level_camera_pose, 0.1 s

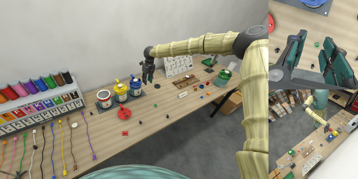R 102 580 720, -1 100 1, 89 0 46, 36. Base. Camera 819, 0 68 73, 100 0 0
R525645430499600501589500546036 B500500500

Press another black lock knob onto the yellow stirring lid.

R535645420499600500591501542036
